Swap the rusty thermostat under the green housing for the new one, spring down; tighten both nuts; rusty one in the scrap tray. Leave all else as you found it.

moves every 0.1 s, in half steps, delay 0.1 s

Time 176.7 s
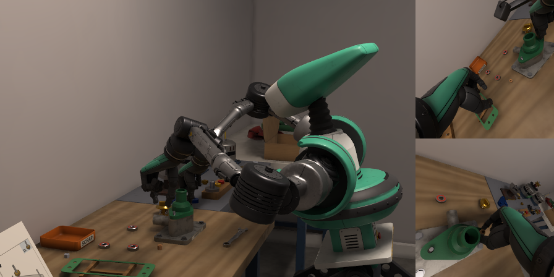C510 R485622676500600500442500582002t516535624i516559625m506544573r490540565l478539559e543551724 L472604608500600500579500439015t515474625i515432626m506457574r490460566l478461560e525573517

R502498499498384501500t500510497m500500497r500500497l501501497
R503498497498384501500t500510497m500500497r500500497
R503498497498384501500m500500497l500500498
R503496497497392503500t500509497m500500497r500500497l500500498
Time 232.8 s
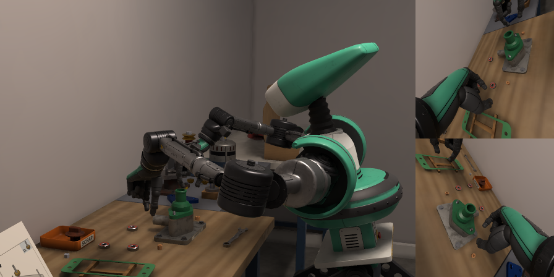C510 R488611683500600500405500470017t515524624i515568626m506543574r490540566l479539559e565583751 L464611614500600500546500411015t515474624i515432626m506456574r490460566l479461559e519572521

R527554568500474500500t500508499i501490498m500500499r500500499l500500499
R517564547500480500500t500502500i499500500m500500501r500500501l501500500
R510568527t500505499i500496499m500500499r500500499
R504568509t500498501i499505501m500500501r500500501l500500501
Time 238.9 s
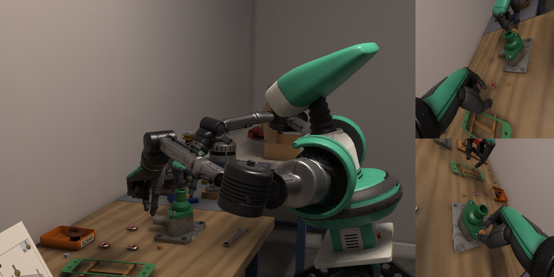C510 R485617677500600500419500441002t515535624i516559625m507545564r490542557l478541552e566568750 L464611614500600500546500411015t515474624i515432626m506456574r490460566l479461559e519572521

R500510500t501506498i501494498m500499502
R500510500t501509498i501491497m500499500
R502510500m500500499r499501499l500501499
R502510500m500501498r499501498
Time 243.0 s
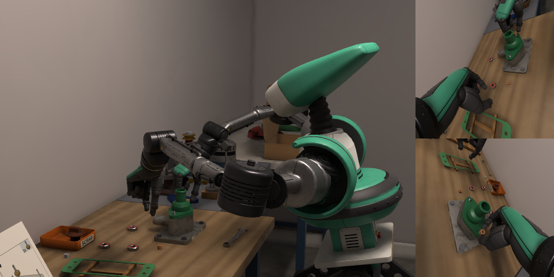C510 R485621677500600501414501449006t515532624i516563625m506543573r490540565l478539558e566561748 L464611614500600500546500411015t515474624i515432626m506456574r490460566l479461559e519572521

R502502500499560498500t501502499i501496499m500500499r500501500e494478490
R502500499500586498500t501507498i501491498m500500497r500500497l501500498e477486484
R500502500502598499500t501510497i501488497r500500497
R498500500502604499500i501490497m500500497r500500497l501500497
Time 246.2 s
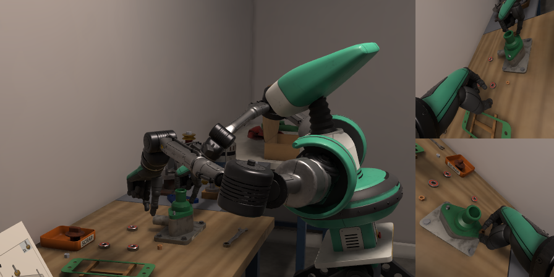C510 R485622677500600499405500531001t515536623i516560624m507544566r491540559l479540553e556555740 L464611614500600500546500411015t515474624i515432626m506456574r490460566l479461559e519572521

R500502502503610497500r499501499e434472414
R499502504503610497500
R499500504503602497500t501507498i501495499m500501499
R500502502502574499500t501503499i500499500m500500501r501500500e470494447
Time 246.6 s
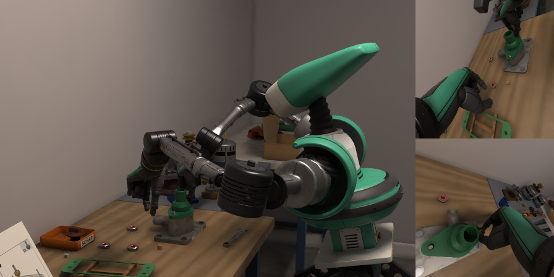C510 R485621677500600499457501590002t514534624i516558624m507544563r490541557l478541552e543550723 L464611614500600500546500411015t515474624i515432626m506456574r490460566l479461559e519572521

R500500502502532499500t501501500i500502500l500500501
R501500502500468500500t501501500e517480508
R501500502498416500500
R501500502498392500500i500499500
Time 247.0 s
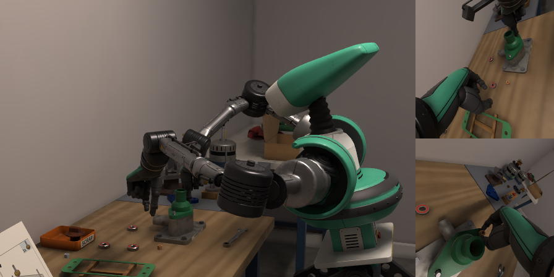C510 R485622677500600500478500597005t514532624i516559624m507544564r491541557l478541552e540549718 L464611614500600500546500411015t515474624i515432626m506456574r490460566l479461559e519572521

R502500500500388500500
R500498500500388502500t500503499
R500498498498388501500
R500498498498388501500t500503499
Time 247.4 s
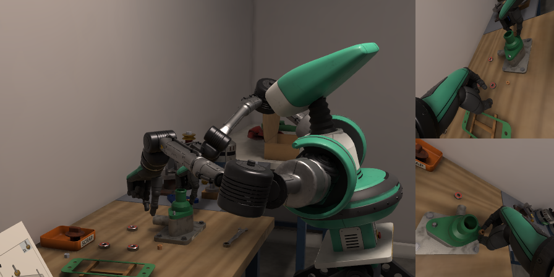C510 R485622677501600501415500553005t515532624i516559624m507544564r491541557l478541552e552549733 L464611614500600500546500411015t515474624i515432626m506456574r490460566l479461559e519572521

R500498498498392501500t500503499i500498500
R500496498497400503500e551536545
R500496498497408503500i500497499
R500496500497426503500i500496499
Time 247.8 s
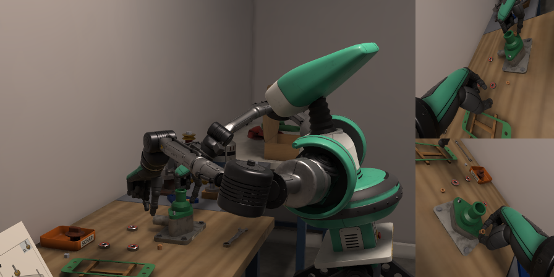C510 R485622677501600501402501479003t515534624i516561625m507544564r491541557l478541552e564557746 L464611614500600500546500411015t515474624i515432626m506456574r490460566l479461559e519572521

R498498500498448501500i500495498
R498498500498472501500
Ri501495498
hold
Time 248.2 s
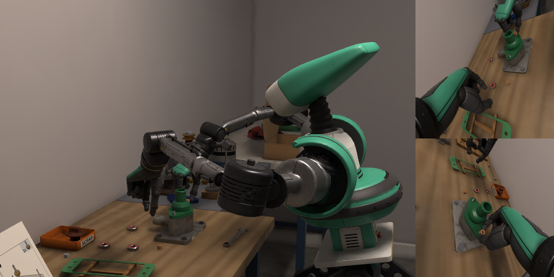C510 R485621677500600501418500442003t515533624i516559624m507544564r491541557l478541552e566562749 L464611614500600500546500411015t515474624i515432626m506456574r490460566l479461559e519572521

Ri500495499
Rt499503499
Ri501495499
R502500500
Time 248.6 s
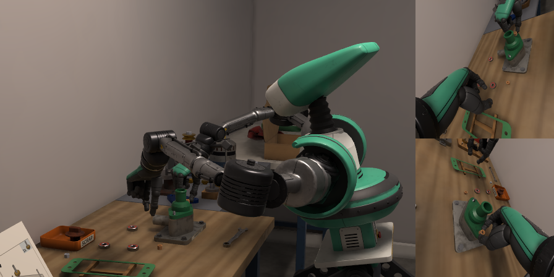C510 R485621677500600500419500442003t515533624i516559624m507544564r491541557l478541552e566562749 L464611614500600500546500411015t515474624i515432626m506456574r490460566l479461559e519572521

R503500503i501495498
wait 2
Rt500503500i501494498
Ri501493498
Rt501501500i500499500m499500510r499499509l501498507
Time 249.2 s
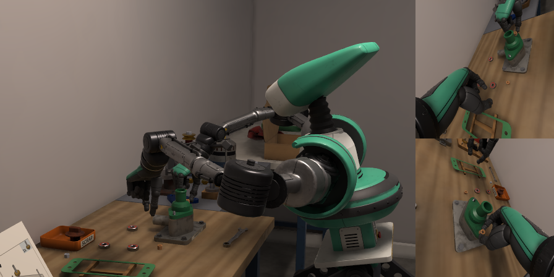C510 R485621677500600500419500442003t514534624i516559624m507544564r491541557l478541552e567562749 L464611614500600500546500411015t515474624i515432626m506456574r490460566l479461559e519572521

Rt501505498i500496499m499500508r499499507l501498506
Rt501510497i501491497m500500502r499500502l500500501
Rr500500497l501500497
R500500500500508500500i502489496m500500497r500500497l501501497
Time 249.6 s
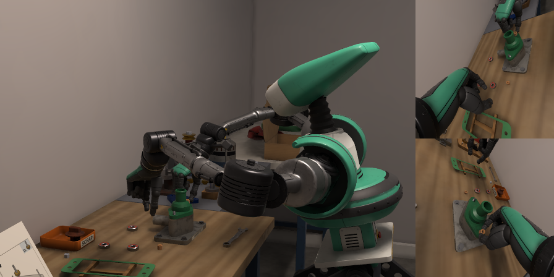C510 R485622677500600500419500442001t515536623i516560625m506544570r490541562l479540557e567562749 L464611614500600500546500411015t515474624i515432626m506456574r490460566l479461559e519572521

R502500500500540498500i501490497m500500497r500500497l501501498e500474492
R502502500500570498500t500504499i501494499m500500497l500500498e493472488
R502502500502588499500t500501500i500497500m500500497r500501498l500500498e474484481
R502502500502598499500t501502499i501495498l500501498
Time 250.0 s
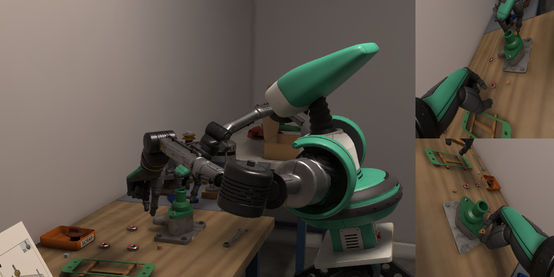C510 R485622677500600500404500473001t514536623i516560625m507544567r490541559l479540554e566559747 L464611614500600500546500411015t515474624i515432626m506456574r490460566l479461559e519572521

R501502502500604498500t501505498i501492497m500501498r500501499
R500502502500608498500t501506498i502491497m500501498r500501498l500501499e431466436
R500500502502610499500t500508498i501491497m500501498l500501499
R502500500503610497500t500510497i501491497r499501499e429474419
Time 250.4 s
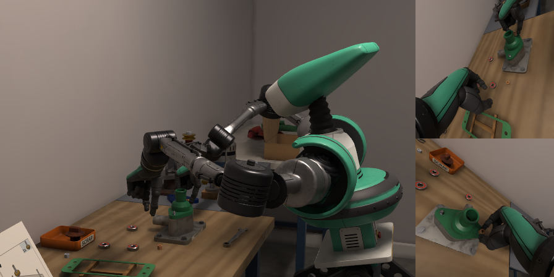C510 R485622677500600499412501547002t515535623i516558624m507545564r490542557l479541552e555554739 L464611614500600500546500411015t515474624i515432626m506456574r490460566l479461559e519572521

R501500502503610497500t501511497r499501499e436480417
R499500504502610499500
R500500502502594499500t501506499i501496499e456500436
R500500502502564499500t501501500i500501500r501499500e476490453
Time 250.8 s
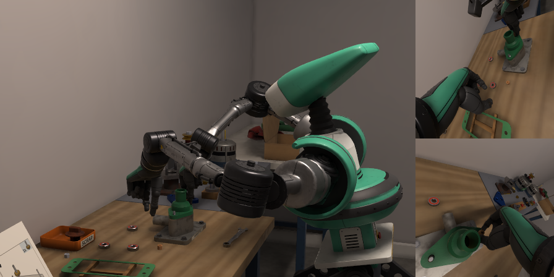C510 R486622677500600500471500596002t513534624i516557624m507545563r490543556l478542551e542550722 L464611614500600500546500411015t515474624i515432626m506456574r490460566l479461559e519572521

R499500504500512500500t502500500i500502500e500480482
R500500502498448501500
R500500502498404501500
R502500500498390501500t501502499i500499500
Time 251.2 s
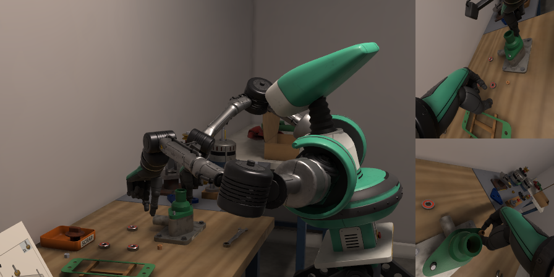C510 R485622677500600500464500593005t514532624i516559624m507545563r491542556l478542551e541547718 L464611614500600500546500411015t515474624i515432626m506456574r490460566l479461559e519572521

R502500500498390501500i500499500
R500498498500388502500
R500498498498388501500t500502499
R501498496498388501500t500501500i500499500
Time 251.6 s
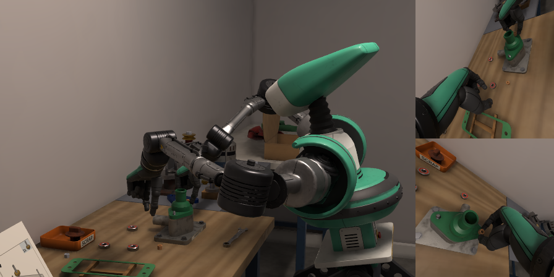C510 R485622677501600501408501538005t515533624i516560624m507545563r491542556l478542551e553549734 L464611614500600500546500411015t515474624i515432626m506456574r490460566l479461559e519572521

R501498496497394503500
R500496498497404503500i500497499
R500496500495414503500t500500501i499502501m500499511r499498510l501497508e532530528
R500498500495434503500i500499500
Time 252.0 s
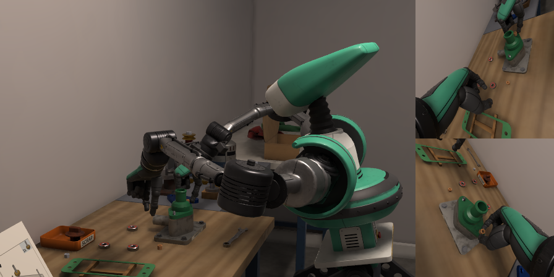C510 R485622677501600502406501466005t515534624i515561625m507545564r491542557l478542551e565557746 L464611614500600500546500411015t515474624i515432626m506456574r490460566l479461559e519572521

R500498500498462501500t501505499i501494499m500499507r500500506l500499505
R500500500500512500500t501510496i502489496m500500498r500501498l500501498
R502500500500556498500t501507497i501492497r500500497
R504500499500582498500t501503499i501496499m500500497r500500497e481484485
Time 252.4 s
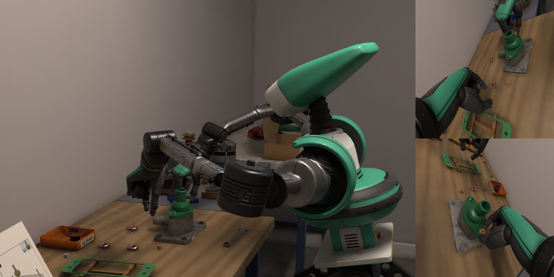C510 R485622677500600501413501450002t515535624i516561625m507543572r490540564l479540558e566560748 L464611614500600500546500411015t515474624i515432626m506456574r490460566l479461559e519572521

R502500499500596498500t501503499i501494498m500500497r500500497l500501498
R502500500502606499500t501505499i501491498m500500497l500501498
R500500502502610499500t501507498i501490497m500500497r500500497l500501498
R500500500502610500500t502508498i501490497m500500497r500501497l500501498e427470427
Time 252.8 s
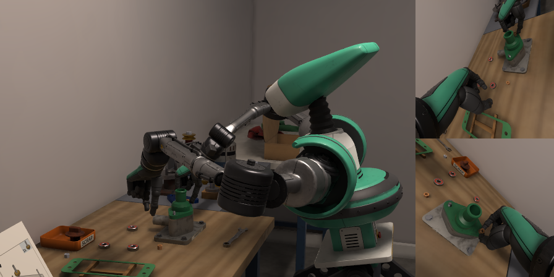C510 R486622677501600500403501524001t514536623i516560625m507544567r490540560l478541554e559555742 L464611614500600500546500411015t515474624i515432626m506456574r490460566l479461559e519572521

R500500500502612499500t502509497m500500497l500501498e428470417
R500500502504612499500t503511497r500501498e433474412
R498500501504612499500m500501498r500501498l500500499
R498500501502600499500t502507498i500496499m500501499r500501499
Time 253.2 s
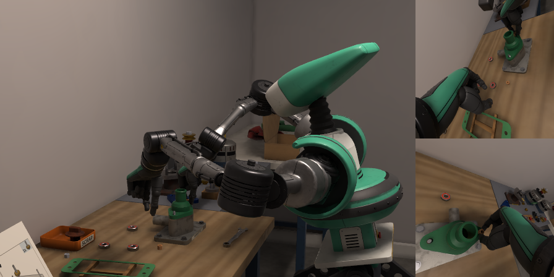C510 R486622677500600499449500586001t513534624i516557624m507544564r490541557l478542552e546550727 L464611614500600500546500411015t515474624i515432626m506456574r490460566l479461559e519572521

R498500501500572498500t501502499i500500499m500500501r500500501e468504453
R499500504500526498500t501500500i500501500l500500501e494480472
R500498502500462500500t502500500i500502500r500499501
R500498500500412502500
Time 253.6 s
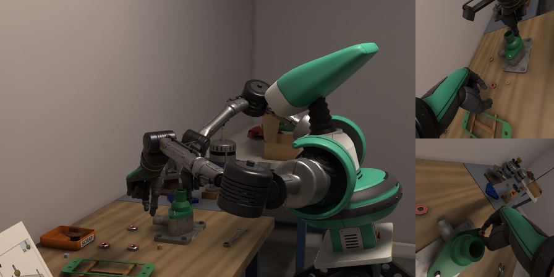C510 R485622677500600499483501599004t512532624i516558624m507544565r490542557l478542552e539549716 L464611614500600500546500411015t515474624i515432626m506456574r490460566l479461559e519572521

R502500500500392502500
R502498500500390502500
R500498500498390501500t500502499
R500498498498390501500
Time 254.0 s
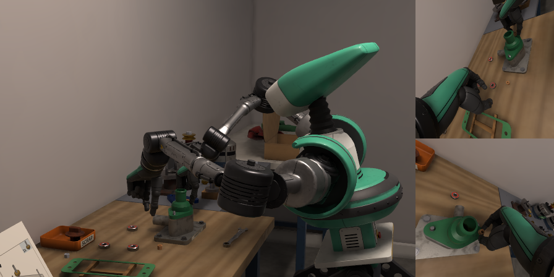C510 R485622677501600500420500559004t514533624i516560624m507544565r490541558l478542552e549548729 L464611614500600500546500411015t515474624i515432626m506456574r490460566l479461559e519572521

R501498496498390501500
R501498496497392503500e563534556
R500498500497400503500i500498500
R500496500497410503500t501498501i499502501m499499508r500499507l501497507
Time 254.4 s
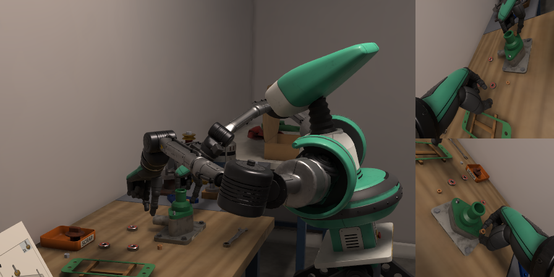C510 R485622677501600501401501485004t514534623i516561625m507544565r490541558l478542552e562554744 L464611614500600500546500411015t515474624i515432626m506456574r490460566l479461559e519572521

R500496500497430503500t501501501i499502500m499500509r500499508
R500498500498454501500t501502501
R500500500498502500500t501500500i500497499
R500502500500550498500t501504499i501492499m500500499r500501500l500500499
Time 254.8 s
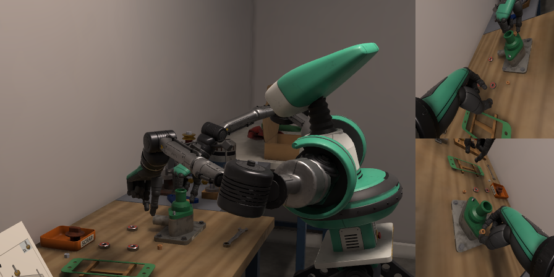C510 R485622677500600500416500445005t515534624i515564625m506544573r490540565l479539559e567561748 L464611614500600500546500411015t515474624i515432626m506456574r490460566l479461559e519572521

R502502500502580499500t501508497i502488497m500500497r500500497l501500497e481478483
R502500500502594499500t501510496i502487496
R502500500500602498500t501510497i502487496m500500497r500500497l501501497
R500500500502608499500m500500497r500500497
